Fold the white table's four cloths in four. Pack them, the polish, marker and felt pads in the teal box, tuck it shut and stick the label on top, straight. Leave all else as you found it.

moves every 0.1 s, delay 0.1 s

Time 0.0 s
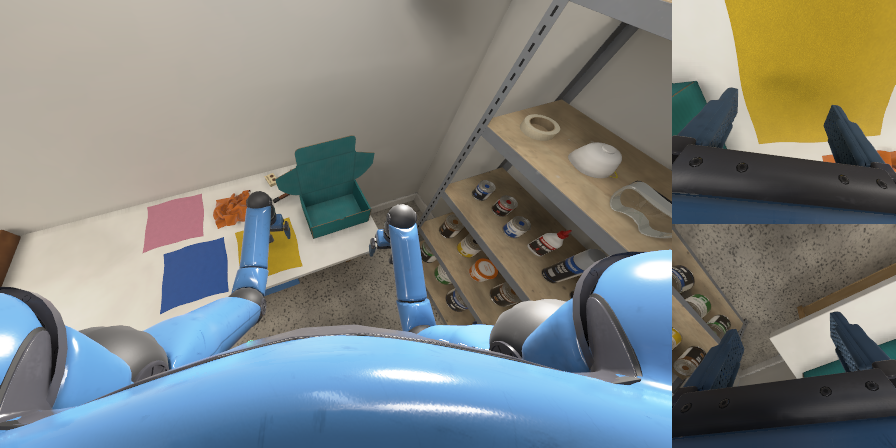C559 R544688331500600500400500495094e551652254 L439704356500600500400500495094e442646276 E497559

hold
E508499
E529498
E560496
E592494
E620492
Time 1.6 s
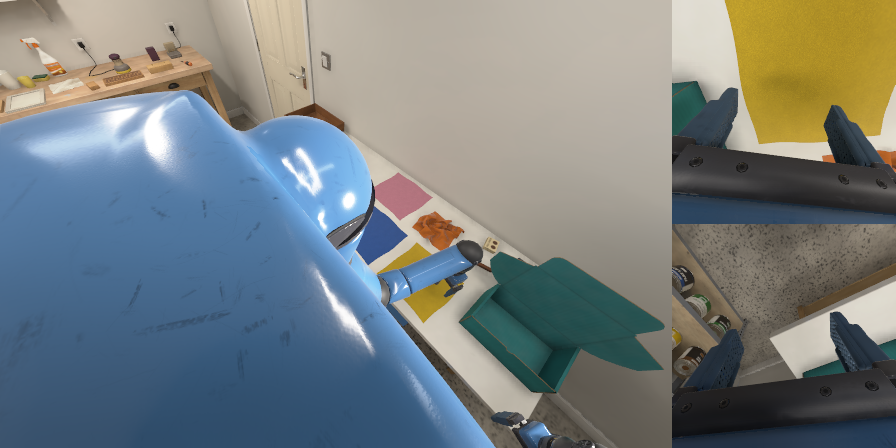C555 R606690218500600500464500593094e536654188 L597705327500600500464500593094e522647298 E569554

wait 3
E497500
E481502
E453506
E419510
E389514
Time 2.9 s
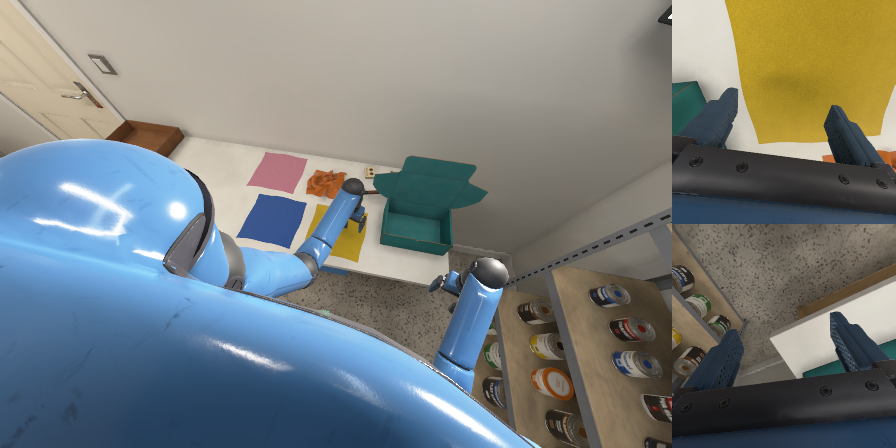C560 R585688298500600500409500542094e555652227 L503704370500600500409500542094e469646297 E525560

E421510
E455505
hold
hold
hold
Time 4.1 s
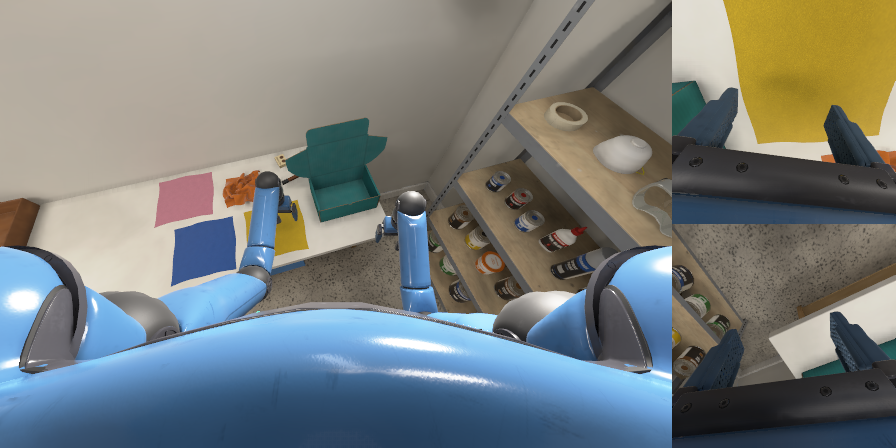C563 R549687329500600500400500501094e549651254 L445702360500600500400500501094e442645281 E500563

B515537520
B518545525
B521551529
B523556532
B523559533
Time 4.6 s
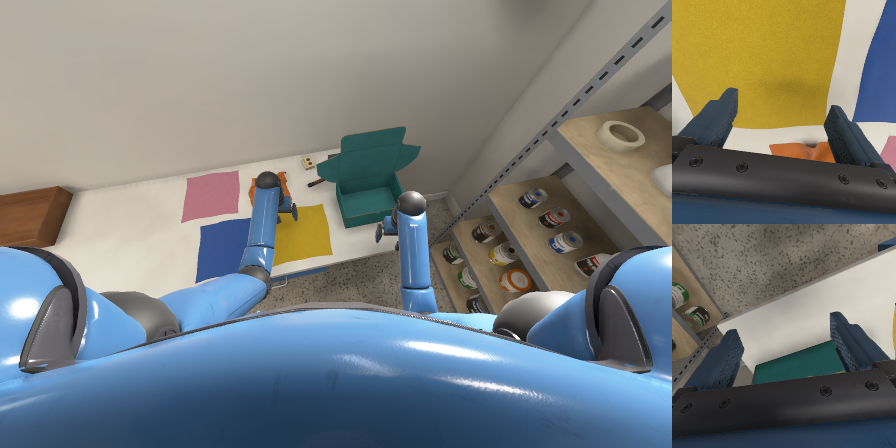C563 R550687329500600500400500501094e552651252 L446703360500600500400500501094e445645280 E500563

B523559533
B523559533
B522557533
B521553531
B519547527
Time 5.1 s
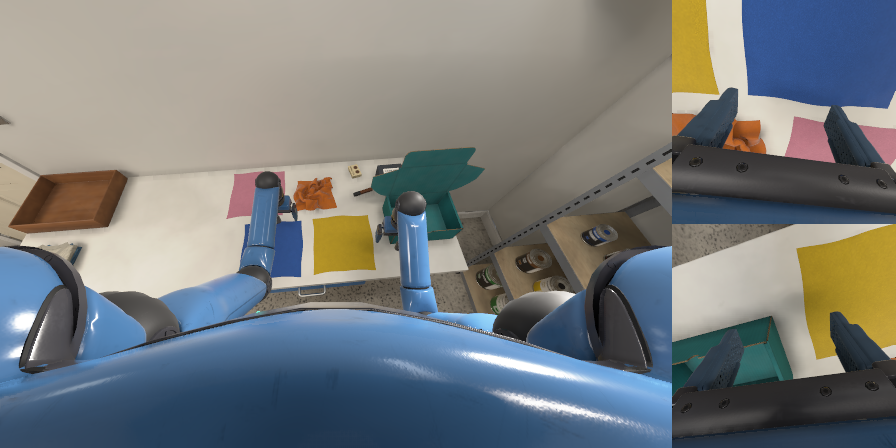C563 R550687329500600500400500501094e552651252 L446703360500600500400500501094e445645280 E500563

B517540522
B513532518
B509522513
B505512507
hold
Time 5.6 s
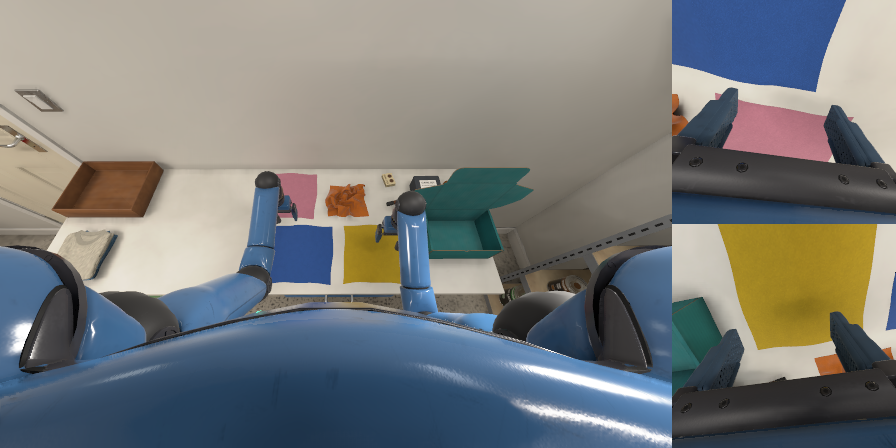C563 R551687329501600500400501501094e554651251 L446703360500600500400500501094e447645279 E500563

hold
hold
hold
hold
hold
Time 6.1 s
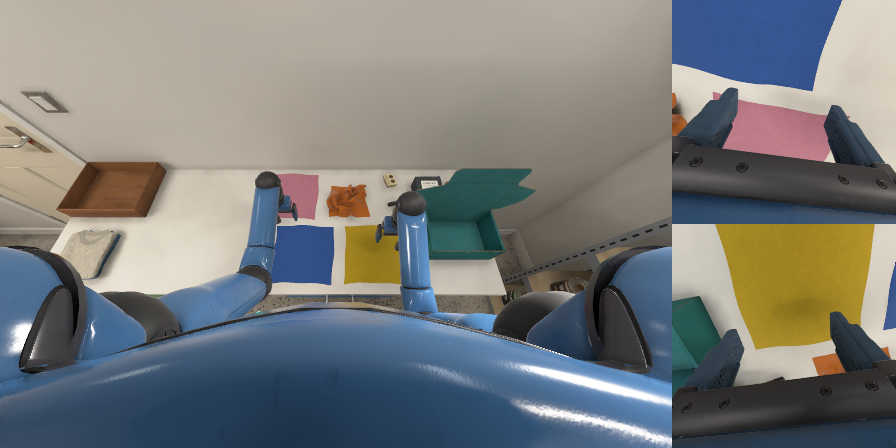C563 R549687329500600500400500501094e551651253 L445702360500600500400500501094e444645280 E500563

R502504500500493500496 L510502496500507500496 B500500500
R507509500500486500493 L523503490500515500493
R510510499500483500500 L529503488500517500500
R509510500500483500491 L529504488500517500500
R507510500500483500500 L527505489500517500491
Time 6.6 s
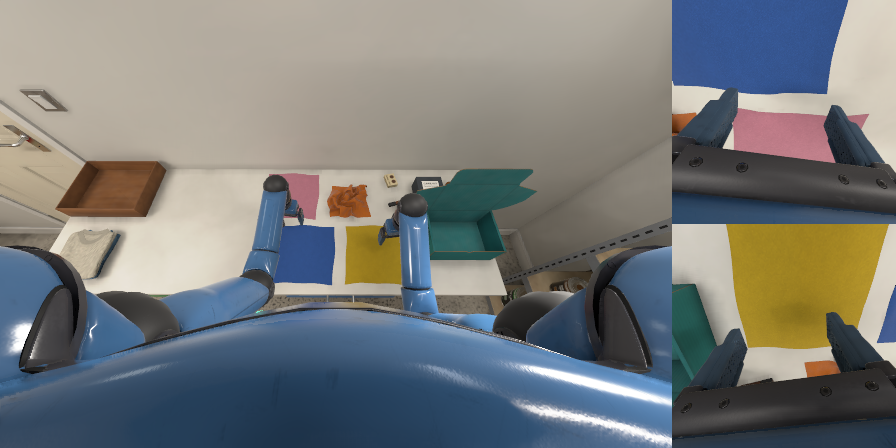C563 R552690329500600500401500484087e553651251 L454704357500600500402500518092e447646277 E500563

R506510501500483500496 L525505490500517500492
R506510501500483500500 L524505490500517499500
R507510501500483500497 L526505489500517499497
R508510500500484500500 L527504489500517500500
R508510500501484500496 L527503489500517500496
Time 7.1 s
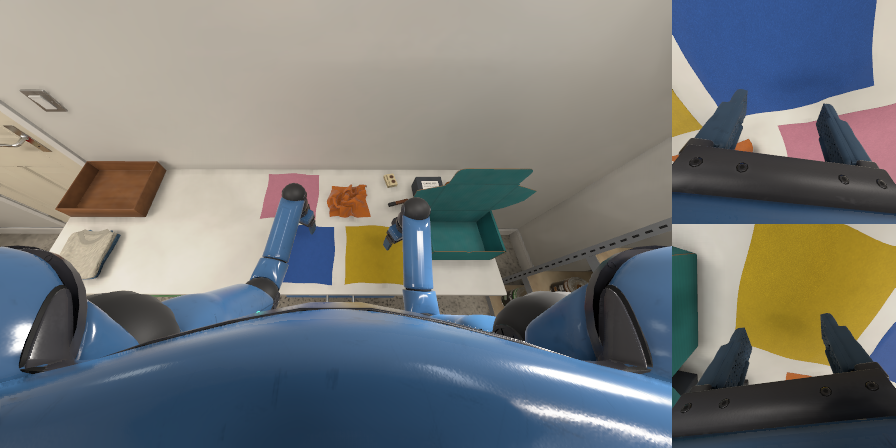C563 R557696329500600500412500453076e553651251 L469707351500600500413500549076e451647272 E500563

R508510500501483500500 L527504489500517500500
R508510500500483500496 L526504489500517500496
R507509501500483500500 L526504489500517499500
R507509501500483499497 L526505489500517499497
R507510501500484499500 L526505489499517500500
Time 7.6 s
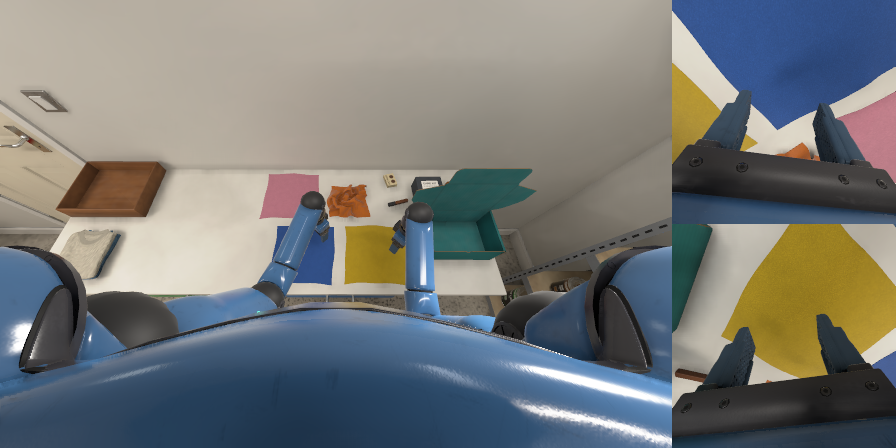C563 R560702330500600500432500427068e553651250 L483709345500600500434500575068e454648270 E500563

R507510500500484500496 L526504489500516500496
R507510500500483500500 L527504490500516499500
R508510500500483500496 L526504489500517500496
R508510501500483500500 L526504489500517500500
R507510500500483500497 L526504489500517499497
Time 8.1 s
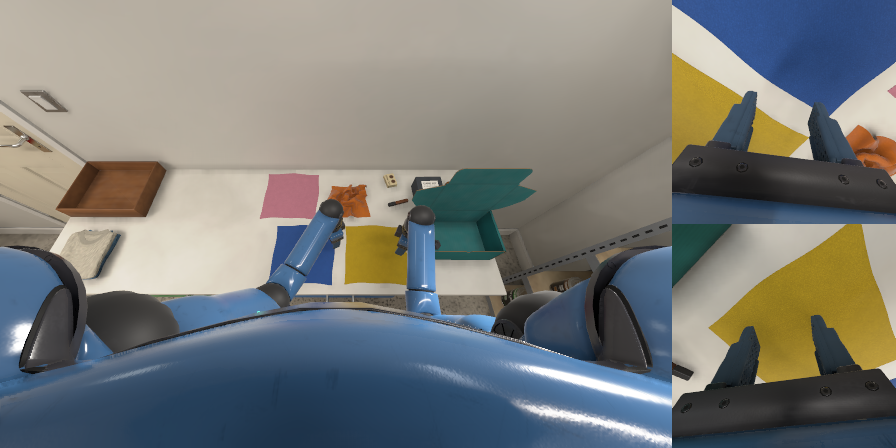C563 R565708330500600500459500409057e553651251 L497712339500600500461500592057e458647269 E500563

R507510500500484500500 L526504490500517499500
R507510500500484500496 L526504490500517500496
R507509501501483500500 L527504489500517500500
R507509500501484500500 L525504490500516500500
R504506500500491500500 L515502494500510500500
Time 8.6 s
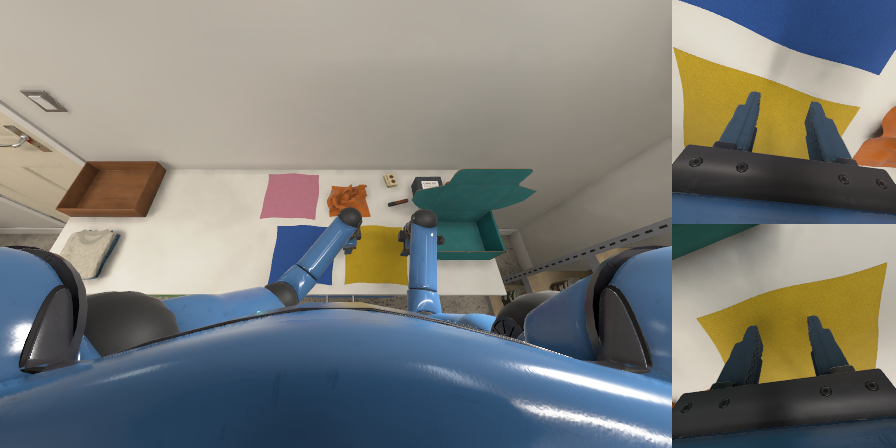C563 R569713330500600500490500400050e554651252 L512714332500600500493500600050e463646270 E500563

R501501500
hold
hold
hold
L500500499
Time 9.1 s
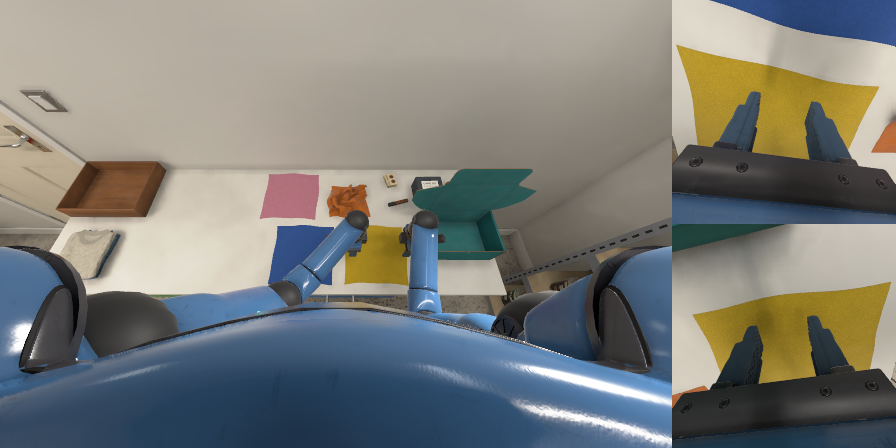C563 R570715330500600500498500400050e554651252 L516715331500600500502500600050e465646270 E500563

hold
hold
R500500500
hold
hold
R499515498 L500514498
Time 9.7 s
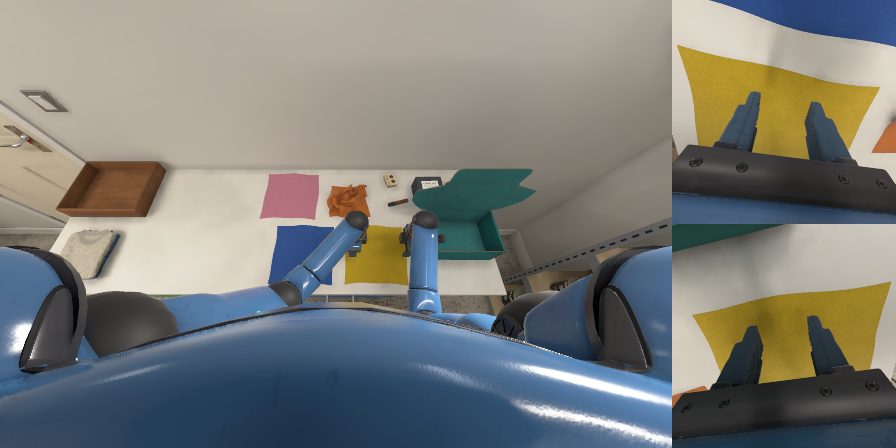C563 R570715330500600500498500400050e554651252 L516715331500600500502500600050e465646270 E500563

R498528497 L500528497
R499528497 L501528498
R499520498 L501520500
R499513499 L500513500
R500507500 L500507500
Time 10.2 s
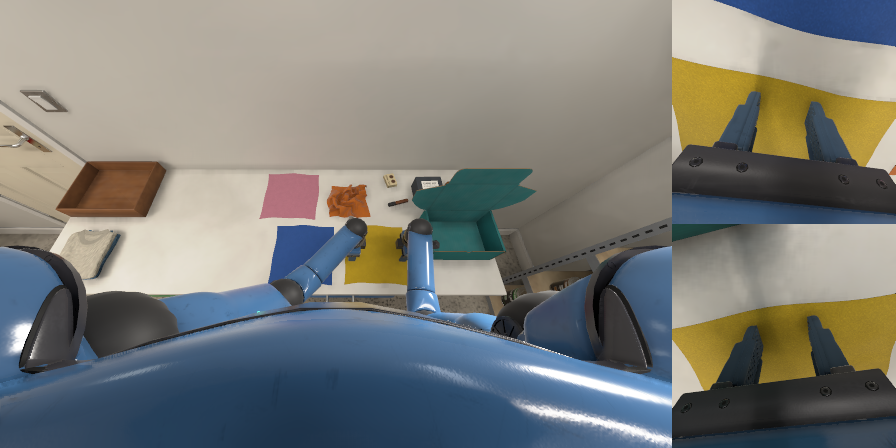C563 R569727329500600500498500400050e554651252 L516727330500600500502500600050e466645271 E500563

R500503500 L500503499
R500502500 L500502500
hold
hold
hold
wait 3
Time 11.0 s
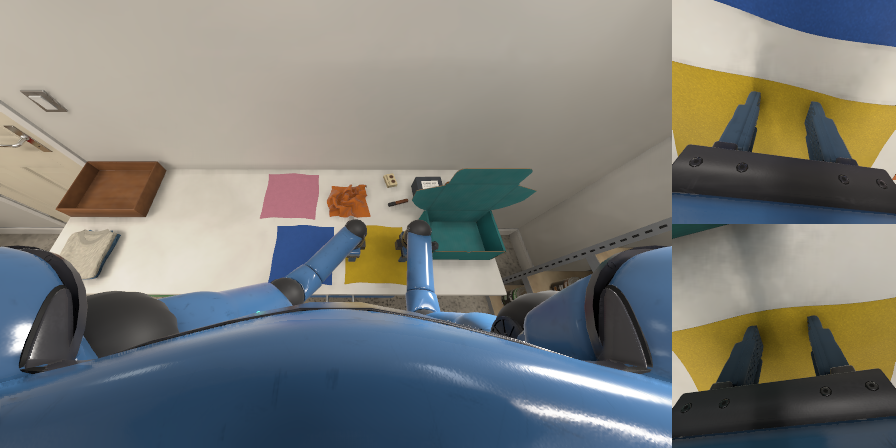C563 R569728329500600500498500400050e554651253 L516728330500600500502500600050e467645272 E500563

hold
R500501500 L500502501
R500502500
R500503500 L499503500
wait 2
R500502500500500500494 L499502500500500500494
R500501500500500500490 L499501500500500500490
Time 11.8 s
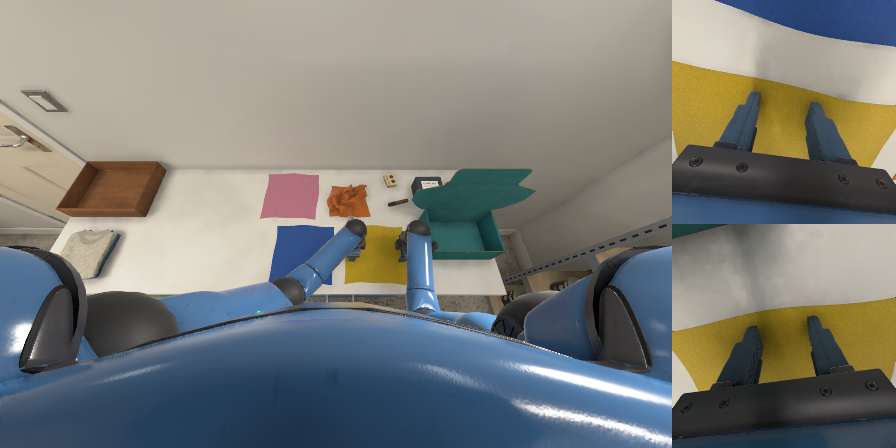C563 R569728329500600500498500400050e554651253 L516728331500600500502500600050e467644273 E500563

hold
hold
hold
hold
hold
R500501500500500500494 L500501500500500500494
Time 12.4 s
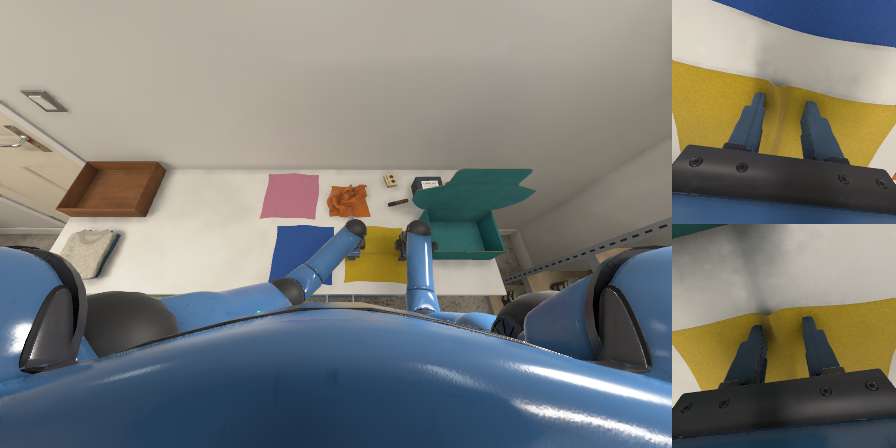C563 R569728329501600500498500400040e554651253 L516728330500600500502500600040e467645272 E500563

hold
hold
hold
R500501500500500500495 L500501500499500500495
hold
L500501500500500500500
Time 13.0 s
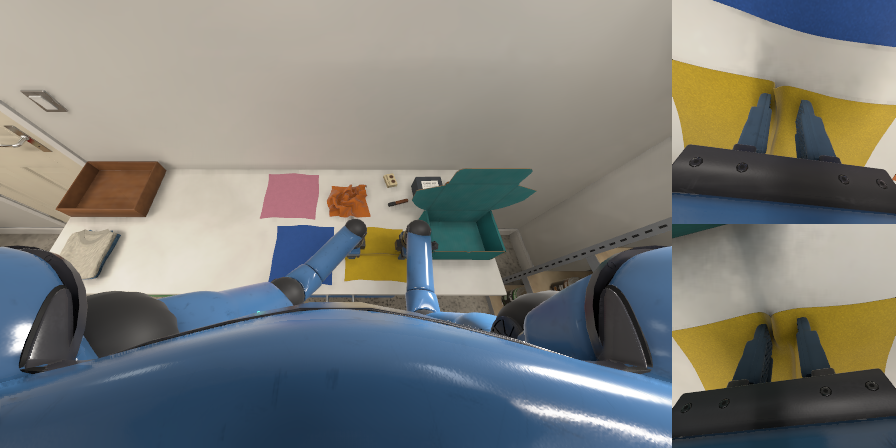C563 R569728329501600500498500400030e554651253 L516728330500600500502500600029e467645273 E500563

hold
hold
R500501500500500500495 L500501500500500500495
hold
hold
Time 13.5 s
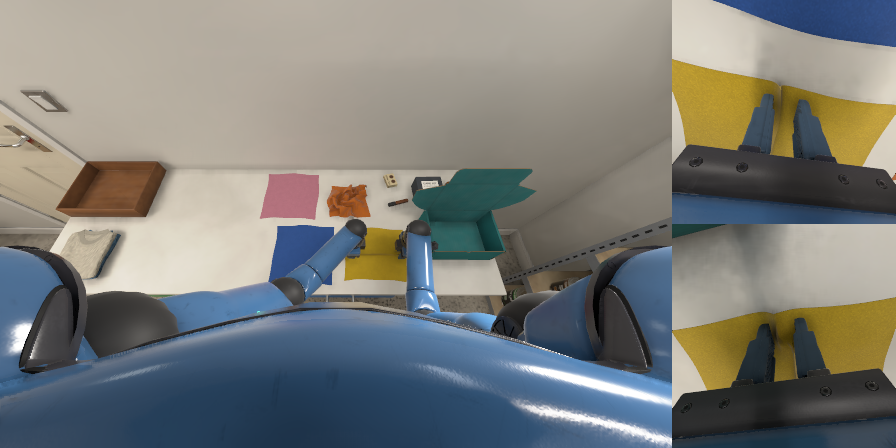C563 R569728329501600500498500400025e554651253 L516728330500600500502500600024e467645273 E500563

hold
R500501500500500500495 L500501499500500500495
hold
hold
R500501500500500500495 L499501500500500500495
hold
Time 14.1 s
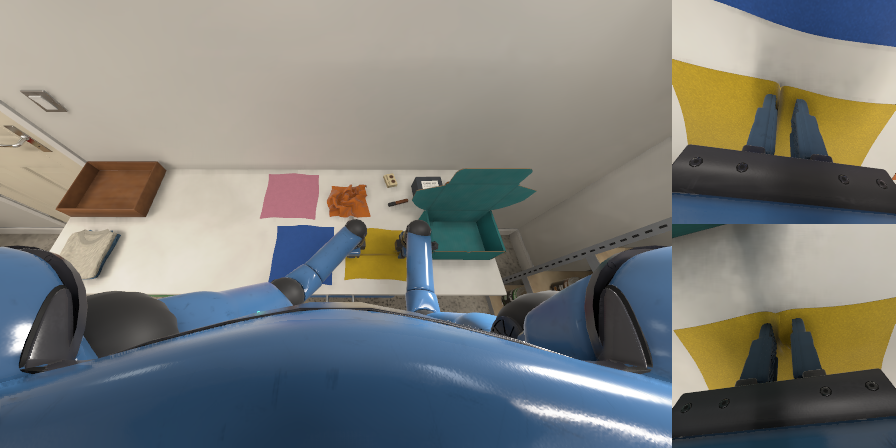C563 R569728329501600500498500400015e554651253 L516728330500600500502500600015e467645272 E500563

hold
R501501499499500500495 L500501500499500500495
hold
R500501500500500500497
L500501500500500500497
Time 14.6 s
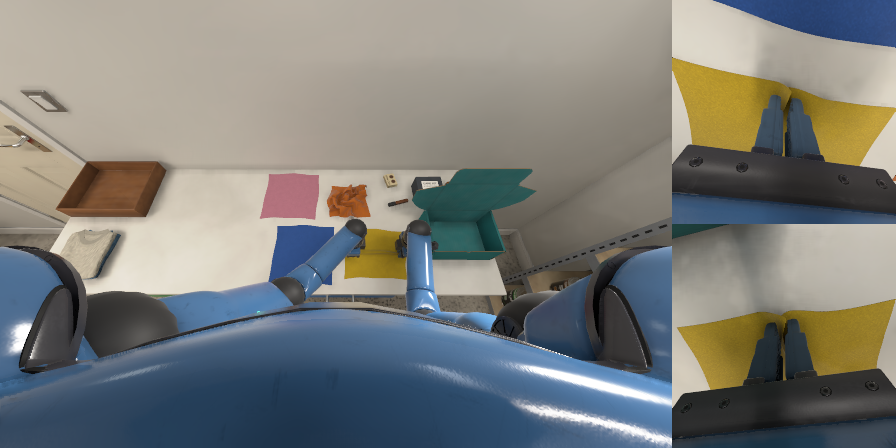C563 R569728329500600500498500400006e554651253 L516728330500600499502501600010e467644273 E500563

hold
R500501500500500500495 L500501500500500500495
hold
hold
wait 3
R500493500 L499493500
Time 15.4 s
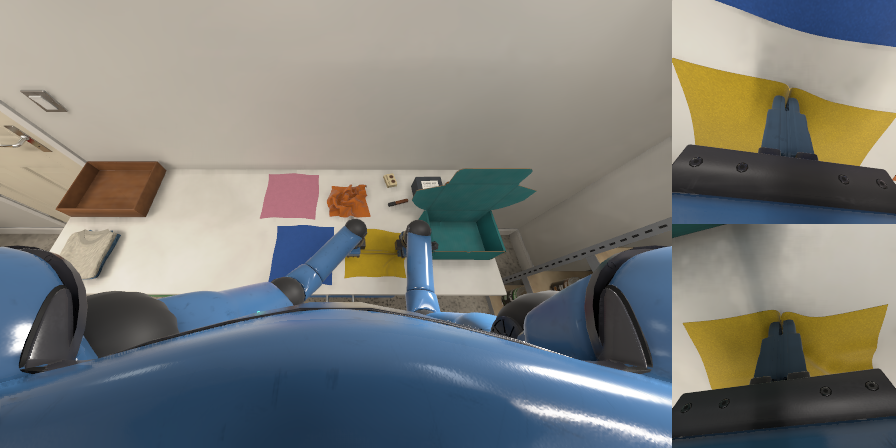C563 R569728329500600500498500400002e554651253 L516728330500600500502500600002e467644273 E500563

R500485501 L499485501
R500481502 L500481502
R500480502 L500480502
R501481503 L500481502
R501482503 L500482503
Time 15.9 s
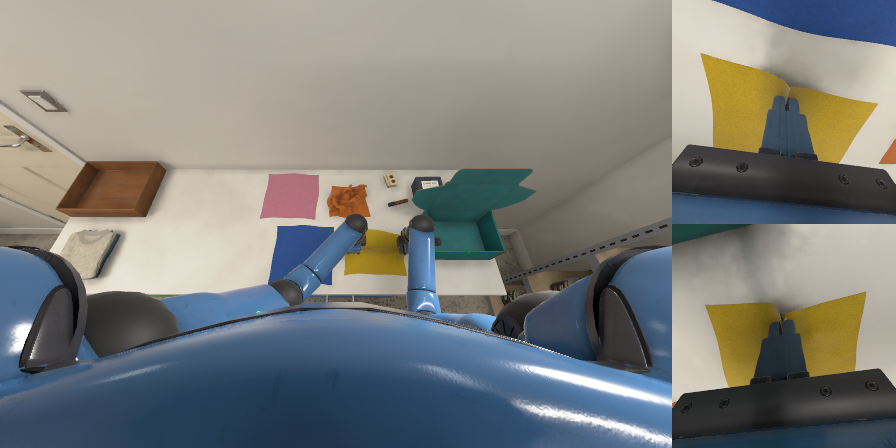C563 R569720330500600500498500400002e554651252 L516720331500600500502500600002e466645271 E500563

R500482504 L500482504500500500500
R500481506 L500482505
R500481508 L499482507
R500481509 L499481509
R500482510 L500482510
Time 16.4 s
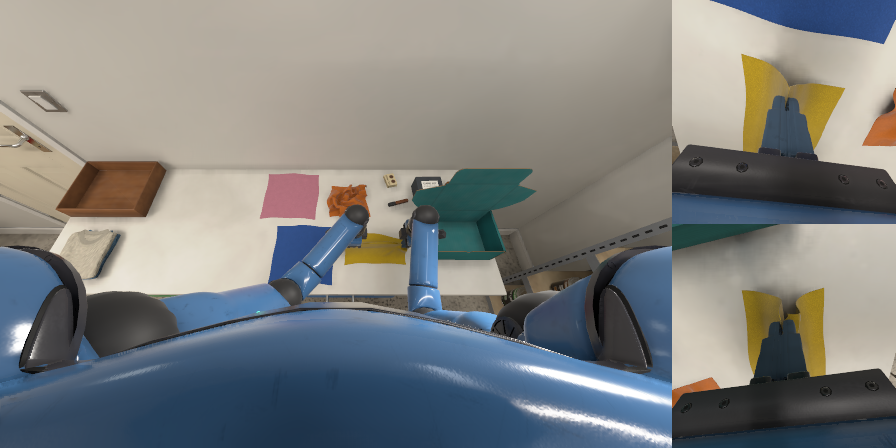C563 R569708333500600500498500400002e554651255 L516708334501600500502500600002e466645272 E500563

R500483510 L500483511
R500485511 L500485511
R500487511 L500487511
R500488512 L500488512
R500490512 L499490512
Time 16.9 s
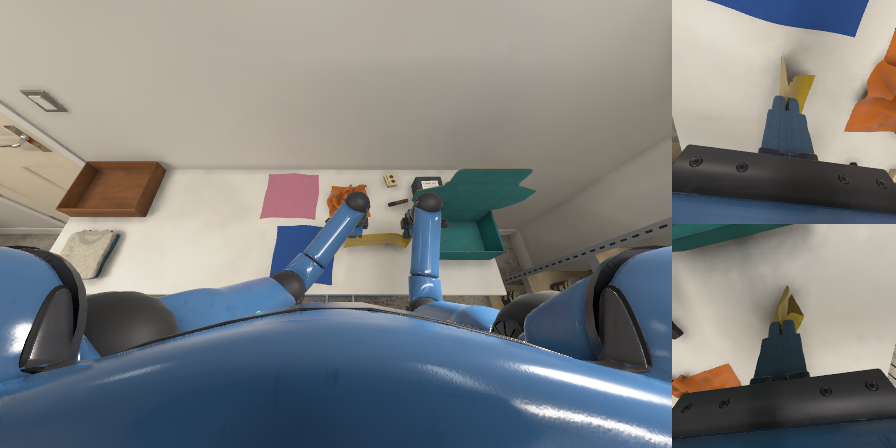C563 R569701339500600500498500400002e555650260 L516701340501600500502500600002e467643276 E500563

R500491512 L500491512
R500492513 L500492513
R501493513 L500493513
R501495512 L500494513
R500497508 L500497508
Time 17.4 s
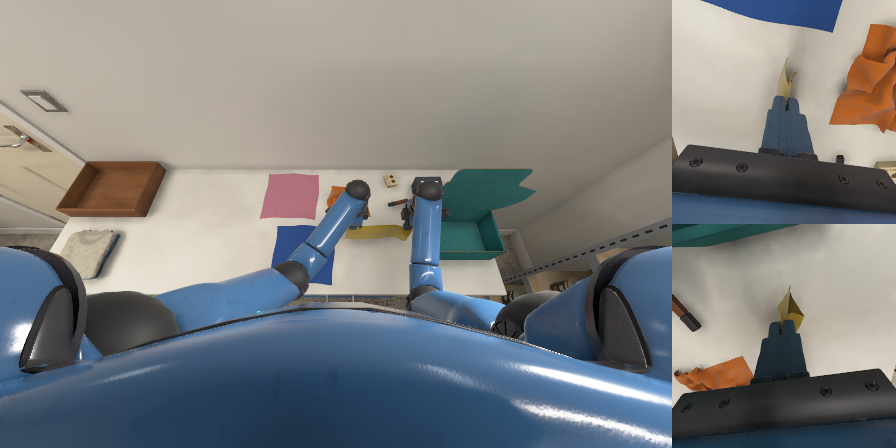C563 R569697346500600500498500400002e556648267 L516697347500600500502500600002e470640281 E500563

hold
R500499500
L499499499
hold
hold
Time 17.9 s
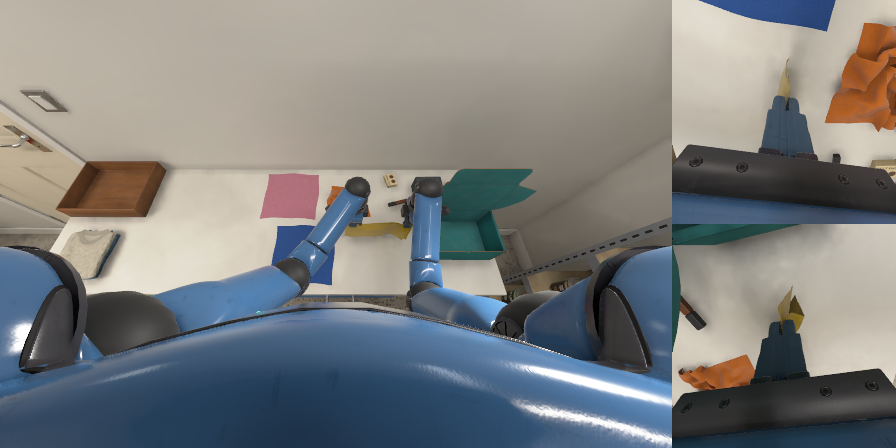C563 R569696347500600500498500400002e556648269 L516696349500600500502500600002e470639283 E500563

hold
hold
hold
hold
hold
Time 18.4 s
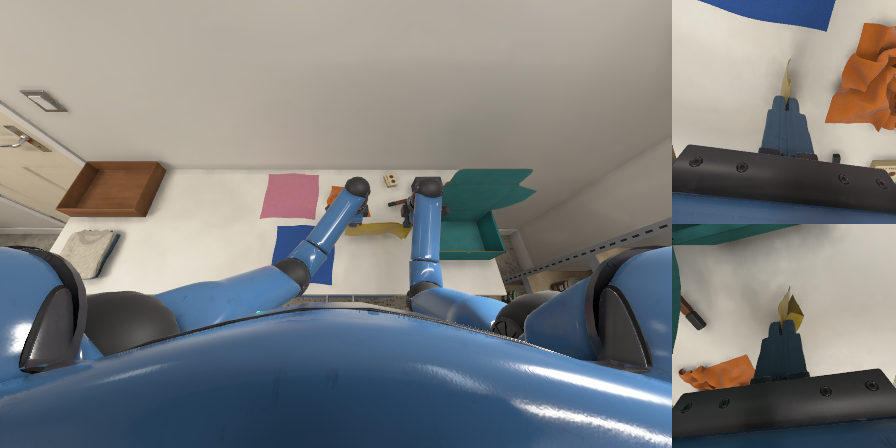C563 R569696347500600500498500400002e556648269 L516696348500600500502500600002e470639283 E500563

hold
hold
hold
hold
hold
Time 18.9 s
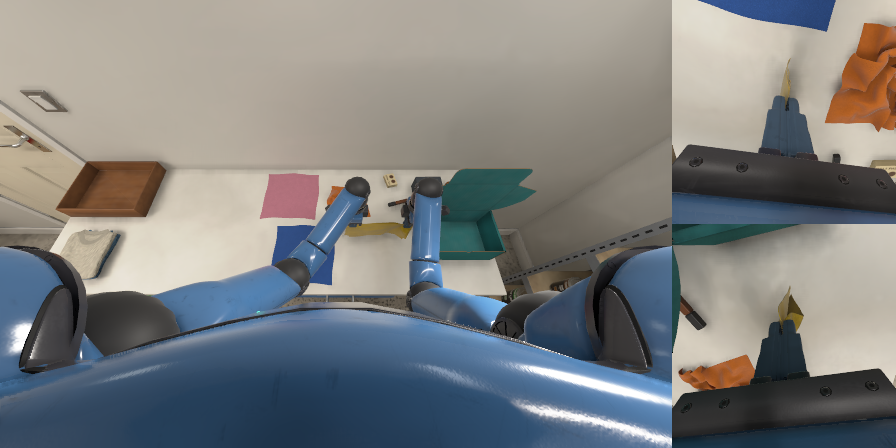C563 R569696347500600500498500400002e556648269 L516696348500600500502500600002e470639283 E500563

hold
hold
hold
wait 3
R500506498503499500500 L500506498503500500500
R500512495506499500500 L500512495506500500500
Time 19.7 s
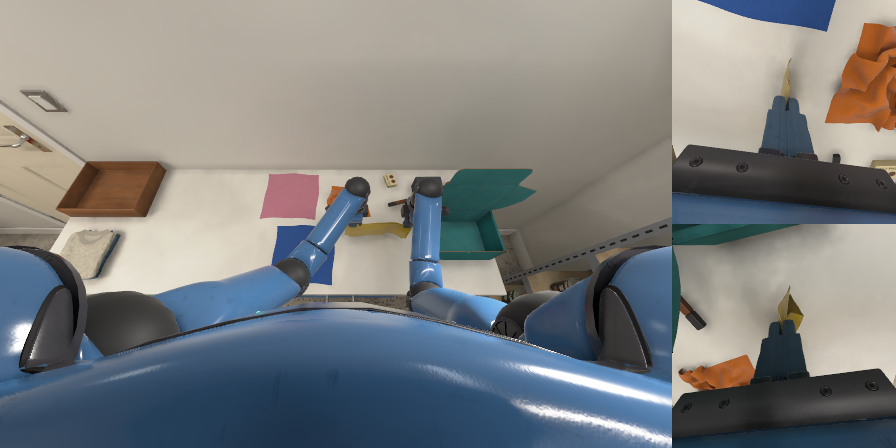C563 R569696347500600501498501400002e556648269 L516696348501600500502500600002e470639283 E500563

R500513493507500500500 L500513493507500500500
R500512493507500500500 L500512493507500500500
R500512492507500500500 L500512492507500500500
R500512491508500500500 L499513492507500500500
R500512490508500500500 L500512490507500500500
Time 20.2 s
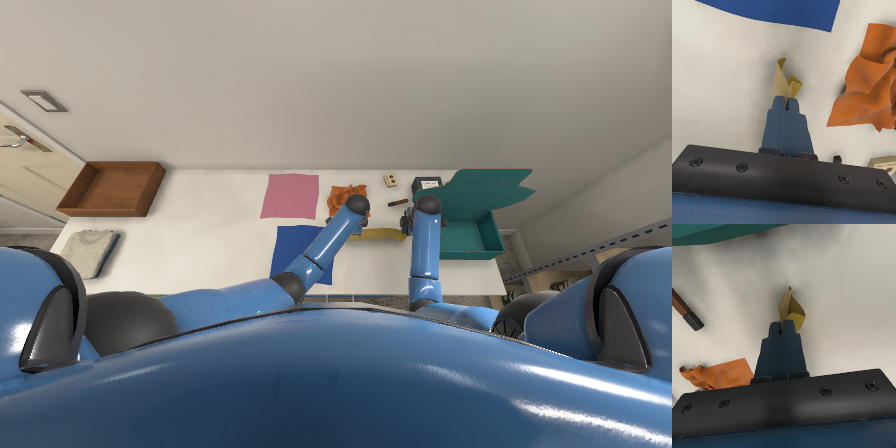C563 R569704344500599513499513401002e555650259 L516704345501599513502487599002e467644275 E500563

R500512489507500500500 L500511489508500500500
R500511488507500500500 L499511488508500500500
R500510487508500500500 L500511487507500500500
R500510487508500500500 L500510487507500500500
R500510487507500500500 L499510486507500500500
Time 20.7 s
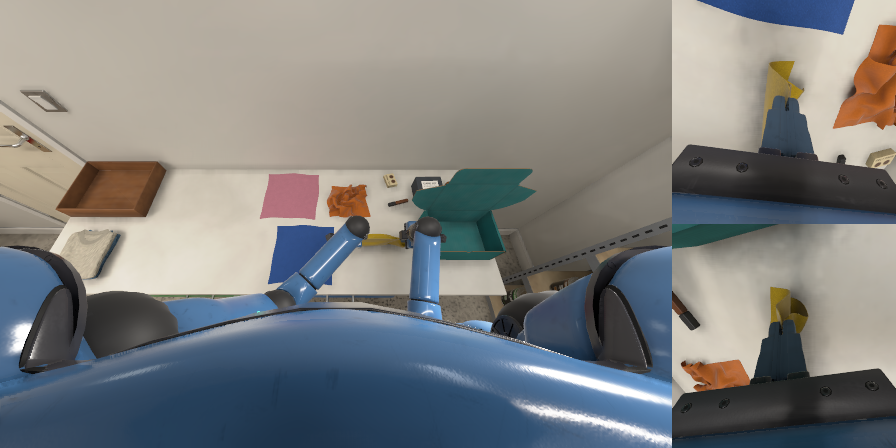C563 R569710337500596528499528404002e552651245 L516710338501596527502473596002e462648265 E500563

R501510487507500500500 L500510487507500500500
R501510487507500499500 L500510488507500500500
R500510487507500499500 L500509488507500500500
R500509488507500500500 L499509487507500500500
R500508488506500500500 L499509488506500500500
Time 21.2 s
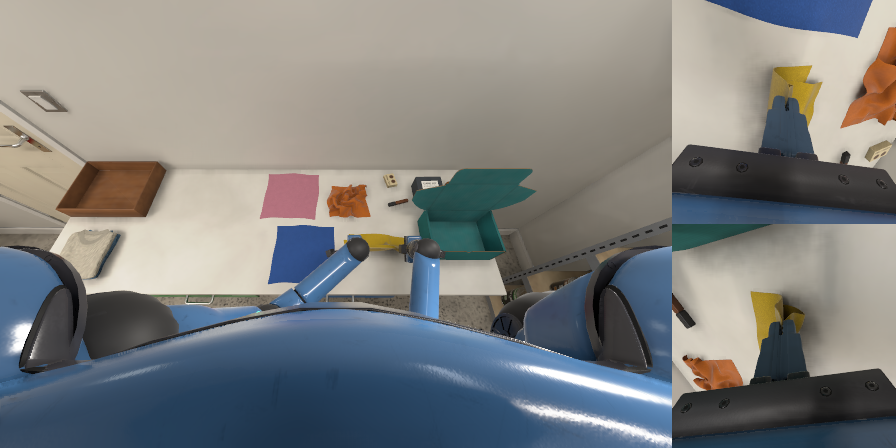C563 R569716330501592540499540408002e549650231 L516715331501592540501460592002e456650257 E500563

R500509487506500500500 L500509488506500500500
R500509487506500500500 L500509487506499500500
R500508487506500500500 L499508487506500500500
R500507488506500500500 L499508488506500500500
R501508488506500500500 L500508487506500500500
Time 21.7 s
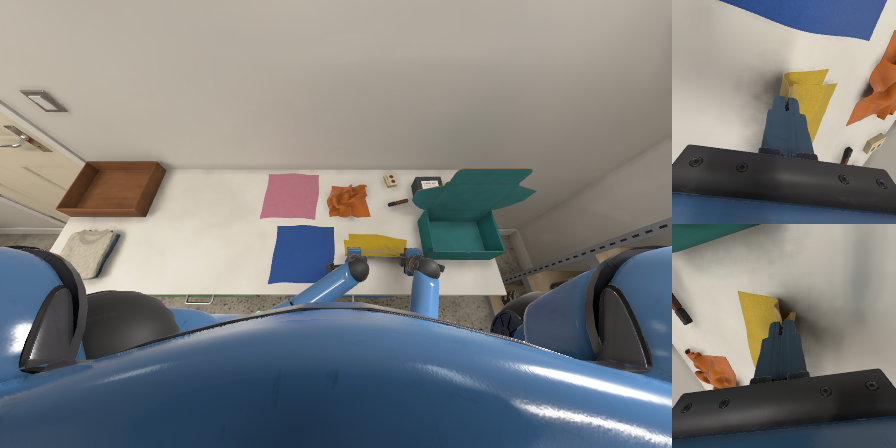C563 R569720323500587550499550413002e545648222 L516720324501587550501450587002e452651251 E500563

R501507489506500500500 L500507488506500500500
R500504493504501499500 L499506490505500500500
L500504494
R500500500500500500500 L500501498
hold
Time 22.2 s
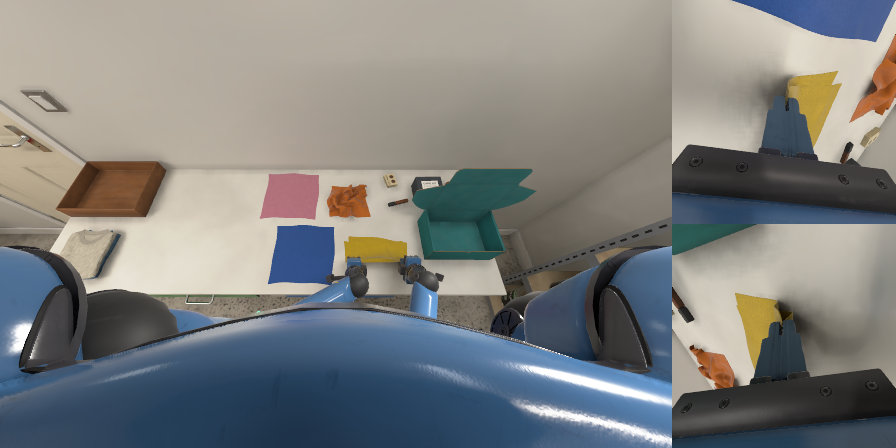C563 R569723320501583556499556417002e542646217 L516723320501582557501443582002e449651249 E500563

hold
hold
hold
R500503497498500500500 L499502499498500500500
R500506495497500500510 L499504499496500500510
R501504497497500500500 L500503500496500501500
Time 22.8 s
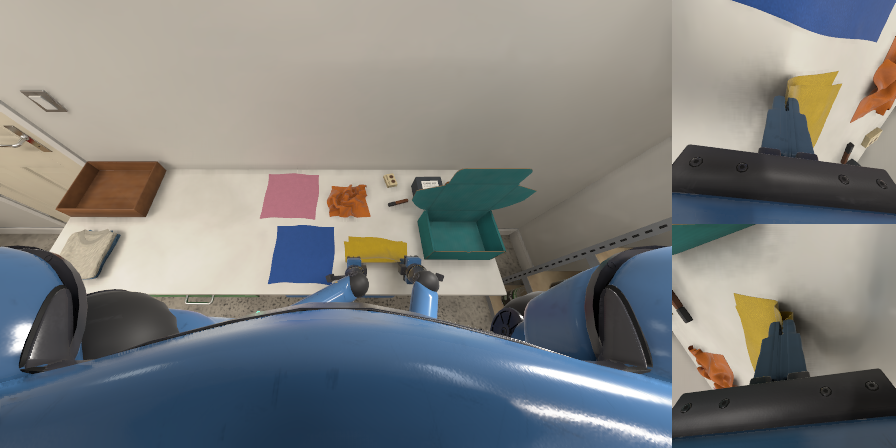C563 R569723319501584555499555416002e542646217 L516724319501583556501444583002e449651249 E500563

R501501499498500500522 L500501500497500501522
hold
R500499499499500500514 L500499499499500500518
R499498496496500500500 L500498496496500500500
R499497493493500500500 L500497493494500500500
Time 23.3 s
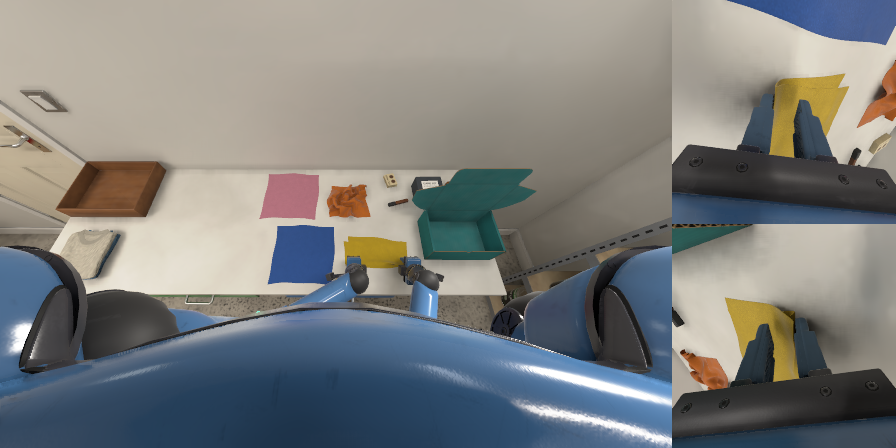C563 R569724318501586552499552414026e542646218 L516725319501586552502448586025e450651249 E500563

R500496490492500500500 L500496490493500500500
R500495489492500500500 L500495488492500500503
R500493490493500500500 L500493490492500500500
R500491491492500500508 L500490492492500500506
R500486493489500500500 L500486494490500500500
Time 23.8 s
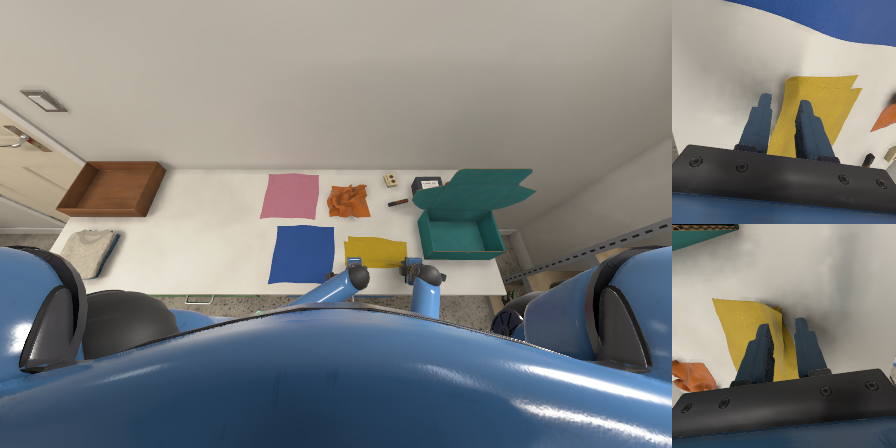C563 R569722313501592540499540408026e543646217 L516722314500592539502461592028e449651249 E500563

R500481496487500500514 L500481496487500500506
R500474498485500500500 L500474497485500500500
R500471498486500500500 L500471497486500500500
R500481498491500501500 L501481499491500500500
R500494499 L500494500
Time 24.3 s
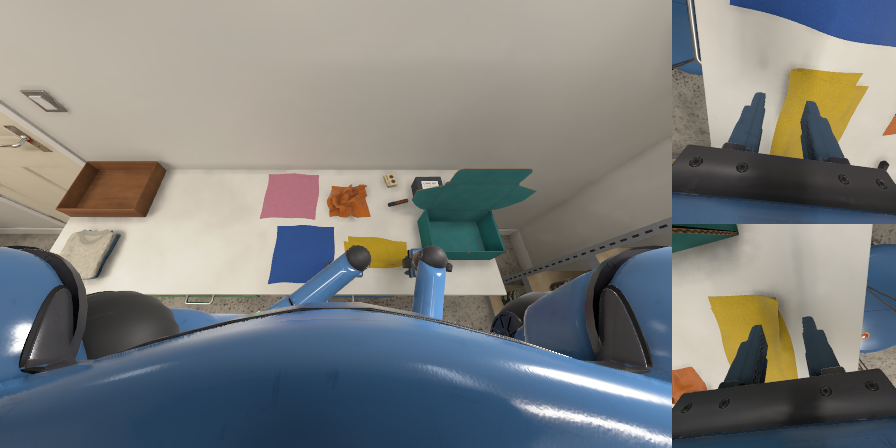C563 R569710310501599517499517401040e546648224 L516710311501599517502483599040e452651252 E500563

hold
hold
hold
hold
hold
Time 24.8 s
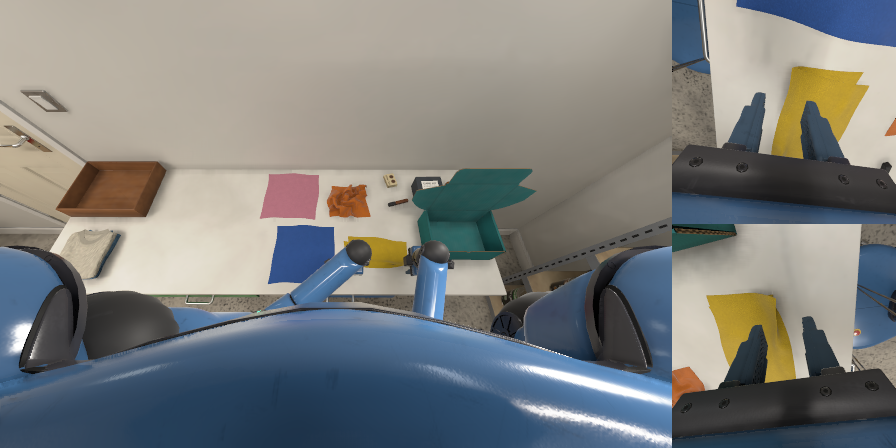C563 R569709310500599514498514401040e547649226 L516709311501599514502486599040e453651253 E500563

hold
R500499500
L500499499
R500499500e500506500 Le501506500
Re500512500 L500499500e501512500
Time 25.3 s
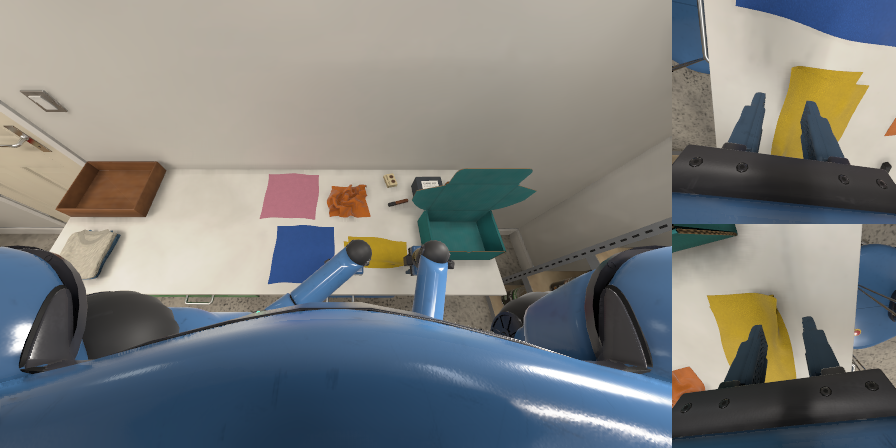C563 R569708310500599514498514401040e547649225 L516709311501599514502486599040e453651253 E500563

Re500515500 Le501515501
Re500516500 Le501516501
Re501519501 Le502518501
Re501520502 Le502519502
Re501519502 Le503518502
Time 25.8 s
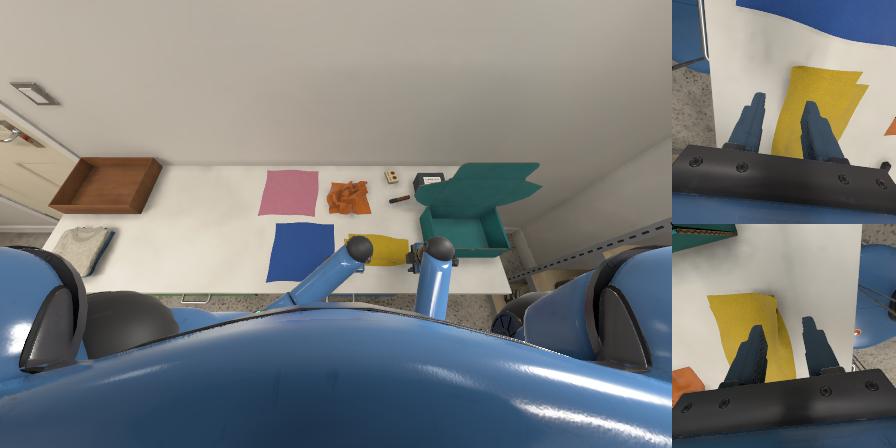C563 R569699310500599514498514401040e547650226 L516699311501599514502486599040e454652253 E500563

Re501517502 L500500500e503516502
R500500500e501515502 Le502514502
Re501512502 Le502511502
R500501500 L500501500
hold
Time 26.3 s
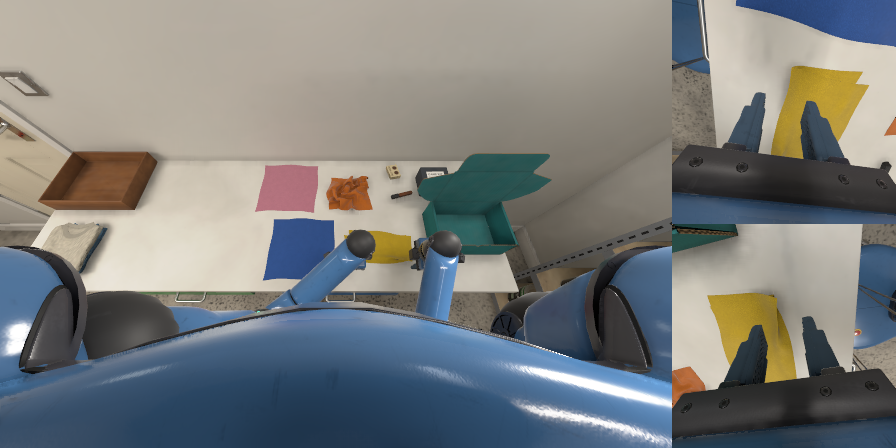C563 R569692310500599514498514401040e547649227 L516692311501599514502486599040e454650254 E500563

hold
R496501498498507501500 L503501510498507500500
R492501496497514502500 L507501522496514500500
R491501496496517503500 L509501526495517499500
R491502497496517504500 L509501524495517499500
